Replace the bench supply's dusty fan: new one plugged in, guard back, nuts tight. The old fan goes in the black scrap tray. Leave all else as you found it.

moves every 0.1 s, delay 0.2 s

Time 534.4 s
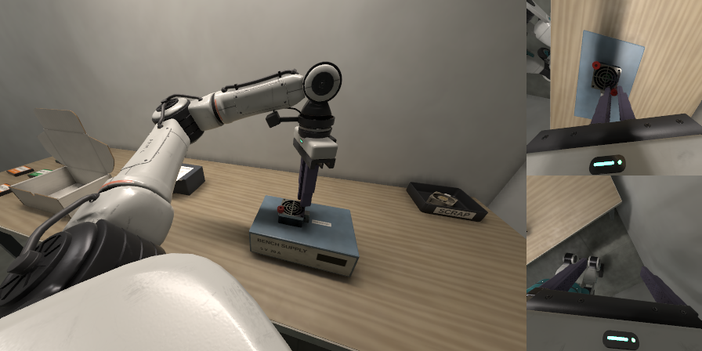C531 R610529209500600500558500419128e572485148 L524573336500600500490500599025e452526346 E554530

L500500499500463500500
L500500500500448500500
L500500500500443500500e499495498
L500500500500442500500
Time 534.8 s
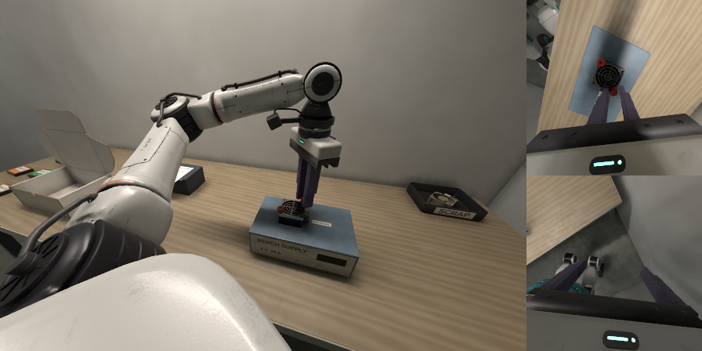C531 R610529209500600500558500419128e572485148 L524573336500600500454500589025e452525346 E554530

L500500500500443500500
L500500500500443500500e499495499
L500500500500442500500
L500500500500443500500e499494498
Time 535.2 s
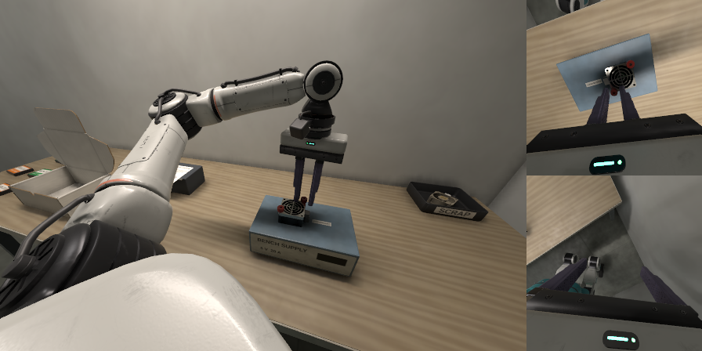C531 R610529209500600500558500419128e572484148 L524573336500600500402500521025e451522345 E554530

L500500500500443500500
L500500500500442500500
L500500500500442500500e499495498
L500500500500443500500
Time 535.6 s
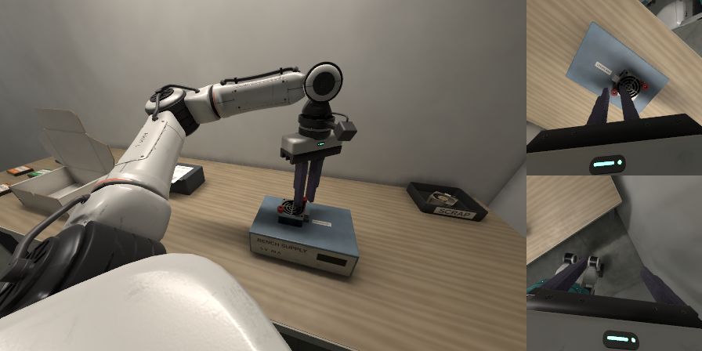C531 R610529209500600500558500419128e572485148 L524573336500600500422500437025e451521345 E554530

L500500500500443500500
L500500500500443500500e499494498
L500500500500443500500
L500500499500443500500e498494498
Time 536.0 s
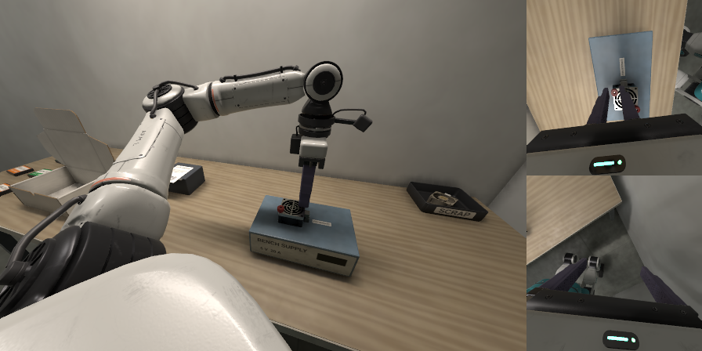C531 R610529209500600500558500419128e572485148 L524573336500600500499500400025e450518344 E554530

L500500500500442500500
L500500500500442500500e498494497
L500500500500443500500
L500500500500443500500
